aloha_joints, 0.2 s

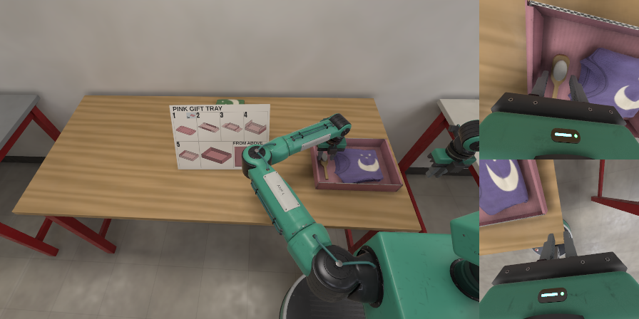R joints 99 51 -85 126 101 -97 76, 450 -200 986, 0 0 -100, -1 -100 0, 19. L joints 84 31 -90 92 85 -87 61, 622 123 841, -1 0 -100, 0 -100 0, 44. Torso joints 548. Base. Camera -64 441 1777, 58 6 -81, 5 -100 -4
[1.470, 0.534, -1.572, 1.598, 1.483, -1.522, 1.065, 0.40, 1.725, 0.896, -1.480, 2.190, 1.769, -1.684, 1.318, 0.17, 0.548, 0.000, 0.000, 0.000]

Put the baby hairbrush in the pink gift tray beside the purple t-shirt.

[1.509, 0.542, -1.541, 1.614, 1.519, -1.574, 1.070, 0.40, 1.725, 0.895, -1.480, 2.190, 1.769, -1.684, 1.318, 0.17, 0.548, 0.000, 0.000, 0.000]
